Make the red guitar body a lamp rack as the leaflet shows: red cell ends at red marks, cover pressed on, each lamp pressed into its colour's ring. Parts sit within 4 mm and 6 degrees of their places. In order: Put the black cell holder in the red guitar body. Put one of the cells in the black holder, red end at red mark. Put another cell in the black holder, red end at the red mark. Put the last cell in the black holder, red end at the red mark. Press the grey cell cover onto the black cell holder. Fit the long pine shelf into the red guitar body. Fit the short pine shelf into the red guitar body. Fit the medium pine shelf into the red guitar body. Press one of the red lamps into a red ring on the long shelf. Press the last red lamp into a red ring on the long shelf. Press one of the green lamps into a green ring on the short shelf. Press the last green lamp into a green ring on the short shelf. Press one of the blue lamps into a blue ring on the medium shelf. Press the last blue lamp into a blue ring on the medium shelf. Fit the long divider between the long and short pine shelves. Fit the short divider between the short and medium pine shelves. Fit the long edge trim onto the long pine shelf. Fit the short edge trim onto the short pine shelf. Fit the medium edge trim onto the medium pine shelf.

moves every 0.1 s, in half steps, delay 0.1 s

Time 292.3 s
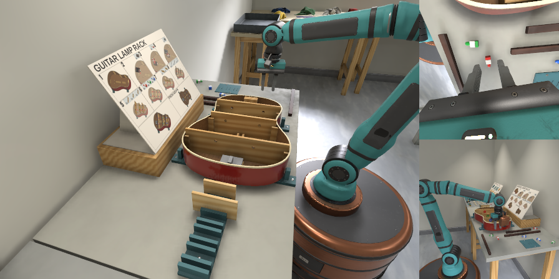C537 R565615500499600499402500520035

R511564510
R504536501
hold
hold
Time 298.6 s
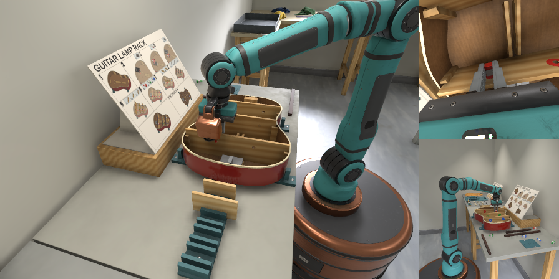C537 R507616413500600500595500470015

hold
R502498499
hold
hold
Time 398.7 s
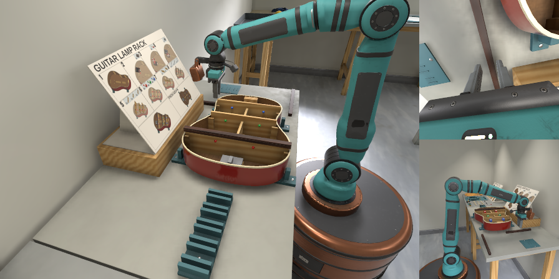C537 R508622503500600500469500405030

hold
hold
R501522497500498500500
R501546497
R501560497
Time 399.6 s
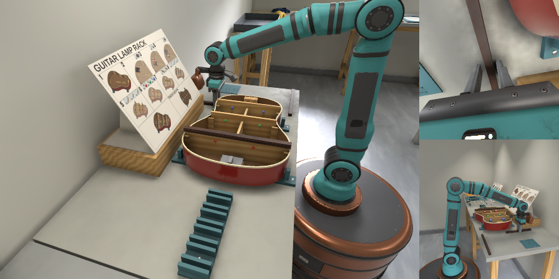C537 R508633503500600500470500405030

R501498497502500499478
hold
hold
hold
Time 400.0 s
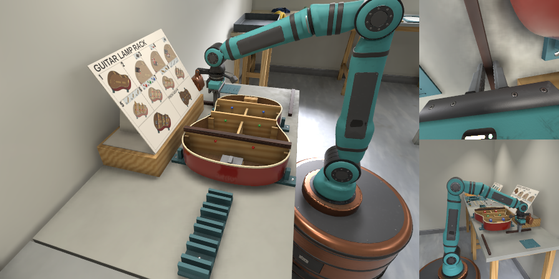C537 R508634503500600500470500405015

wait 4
R501496497
hold
hold
R502470499
R504442499
R506402498
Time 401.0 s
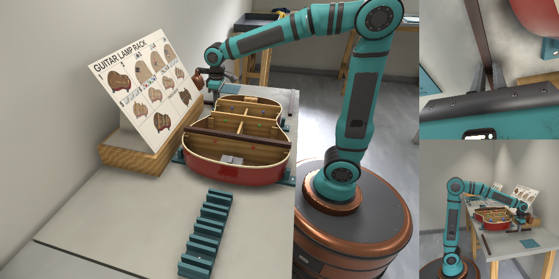C537 R508632503500600500470500405015

R513384494498500501500
R526386490496500501500
R541402483494500502500
R554426473492500502500
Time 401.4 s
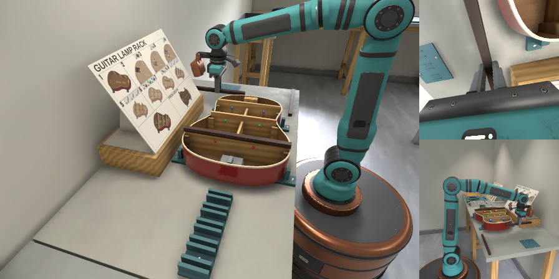C537 R510614502500600499470499405015

R557440461490500503500
R555446426487500504500
R548446391483500507500
R541448357482500508500
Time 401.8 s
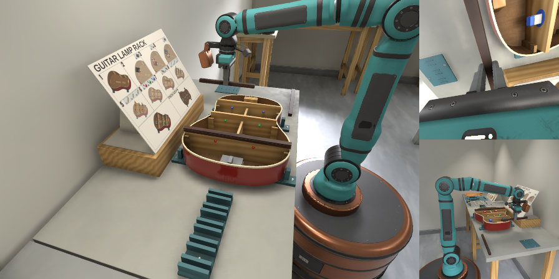C537 R519604494497600493470493405015

R534450341480500508500
R530450335477500507500
R530452334477500507500
R530452334477500507500
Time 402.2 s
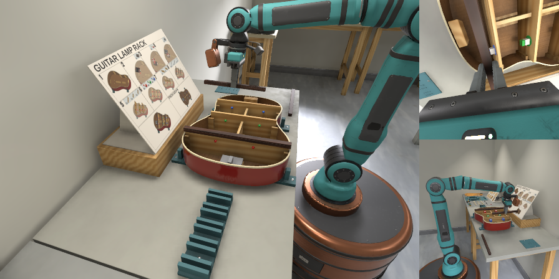C537 R525595468493598483471481406015

R529456338478500509500
R525472358480500508500
R521500385483500507500
R513542425489500504500
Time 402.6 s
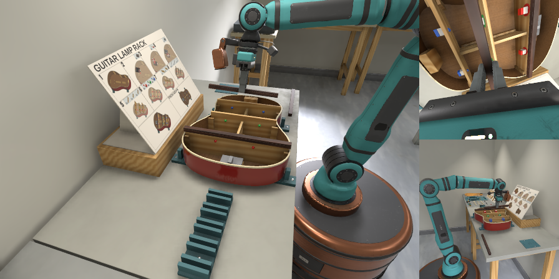C537 R530589442488595472472470409015

R507574460
R502582487
R501568498498500501500
R502538499
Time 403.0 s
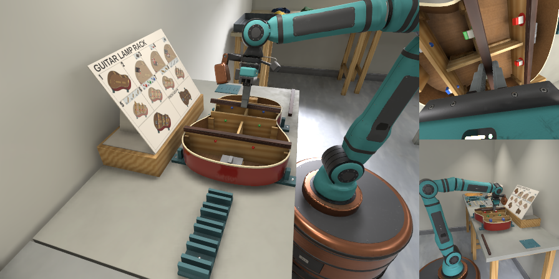C537 R530600435488594468472466410015

hold
hold
hold
R502500499
R502504501
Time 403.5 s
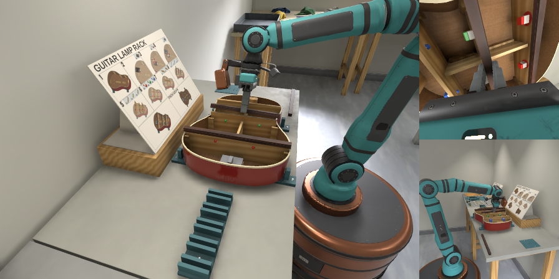C537 R531604435487594468473466410015

R502508501
R502510501
R502510499
R500506500501498502500
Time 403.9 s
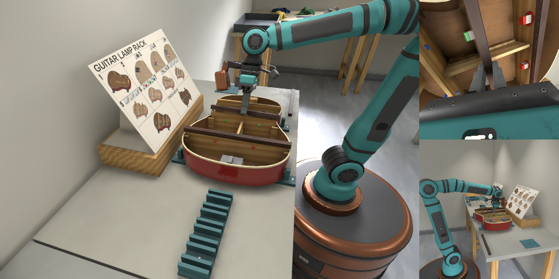C537 R531606435488594468473466410015

hold
R499498502
R495498504
R495500504500500500500
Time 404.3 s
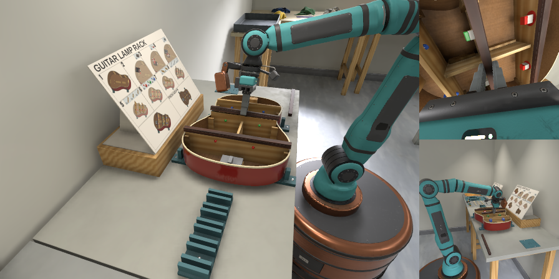C537 R530606435487594468473466410015

R496502501499500496500
R499502498
R500500494499500496500
R500500492505500496500
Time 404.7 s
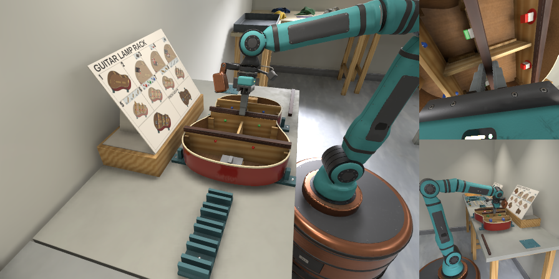C537 R529607436489594468473466410015

R502500493519500492500
R503502495532500488500
R503502497540500486500
R501504497540500488500
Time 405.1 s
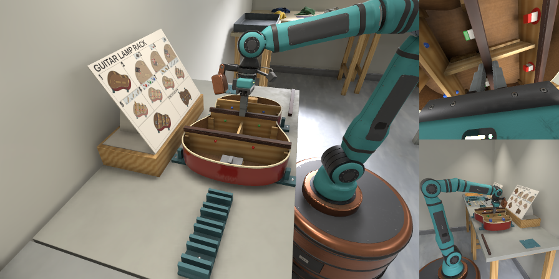C537 R530607435493597479471478407015

R502506499536500489500
R503508501527500492500
R503510501515498495500
R503508501
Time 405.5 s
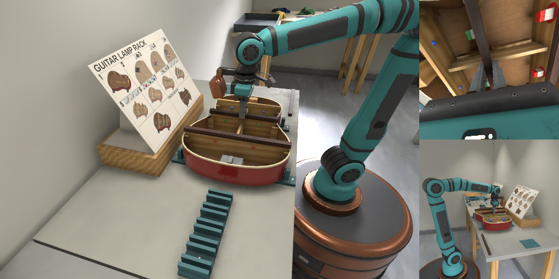C537 R529609435500600498470498405015

hold
R504502501500500500500
R502502499
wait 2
R502498501
hold
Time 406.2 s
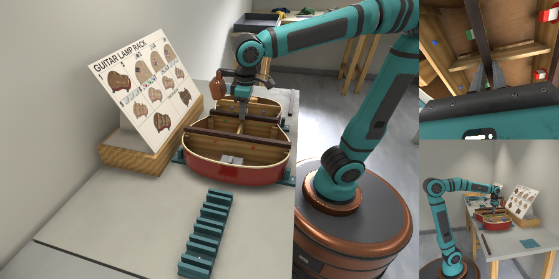C537 R530609435500600500471500404015

hold
R502498499
R502498499500500500510
hold
hold
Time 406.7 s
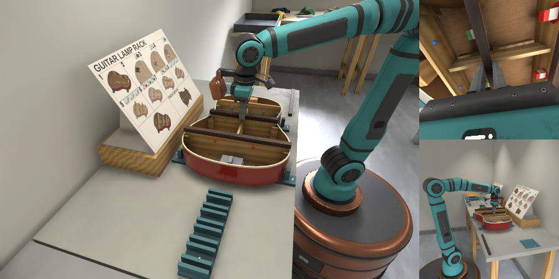C537 R530609435500600500471500404021

R502482499
R502460499
R514448510500494500500
R530452529500482500505
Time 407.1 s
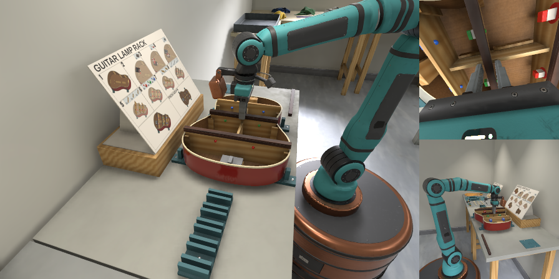C537 R530607435500600500471500404025

R558472560500464500500
R584490589500446500500
R608502610500432500500
R619508622502424500500
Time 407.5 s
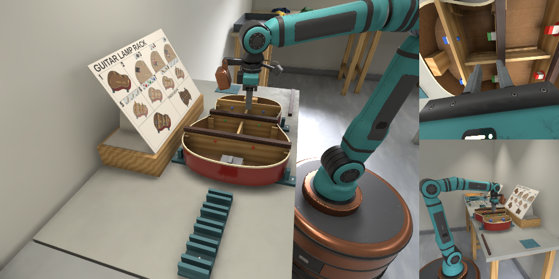C537 R537601443500600500487500401030

R619510623502422500500
R618510623502422500500
R613510617502426500500
R609508611502430501500
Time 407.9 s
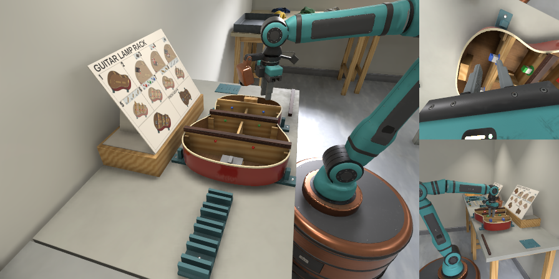C537 R556603463500600499531499405030

R603508606503434499500
R598506601503436499500
R594508599503438500500
R593508597503440500500
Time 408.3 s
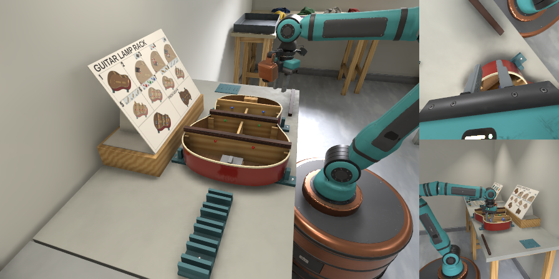C537 R574605481499600499566500425030

R591510595503442497500
R591510594503442498500
R577530583503450498500
R561560565504462498500
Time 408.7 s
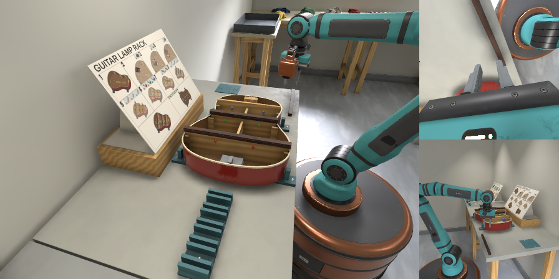C537 R589606497499600499588500452030

R539584542503476497500
R520590522
R508568510
R503538501
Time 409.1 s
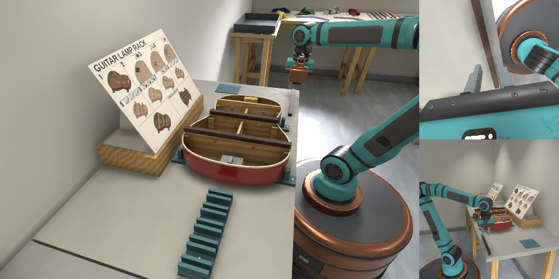C537 R597618505500600500595500468030

hold
R502502499
hold
hold
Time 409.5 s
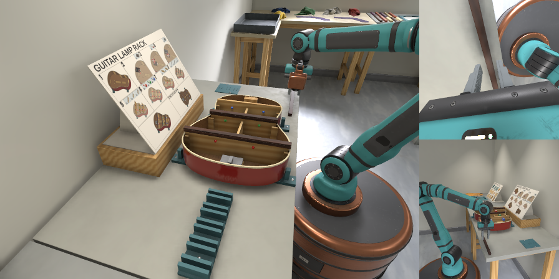C537 R597623505500600500595500469030

hold
hold
R501500502
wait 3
R500524500
R498546501499500503500
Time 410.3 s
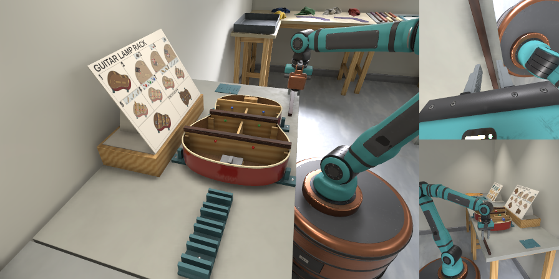C537 R597623506500600500595500468030

R498560501
R499554503
R501534502500500500500
R503516501
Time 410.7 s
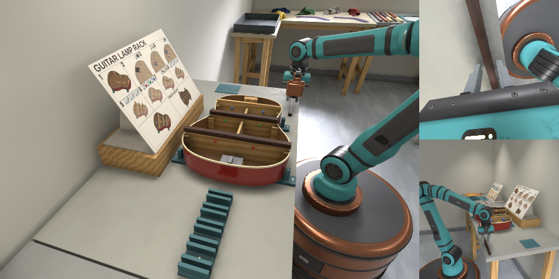C537 R597632506499600500595500468030

hold
R502498499500500500478
hold
hold
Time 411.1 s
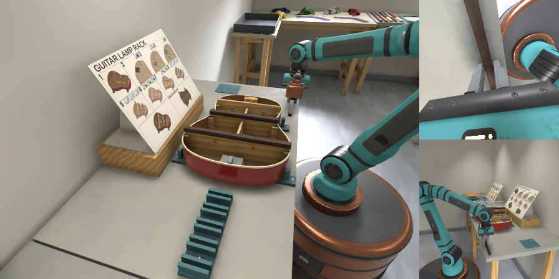C537 R597633506500600500595500468016

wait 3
R502474499
R502444499
R500404500
R495380497500504500500
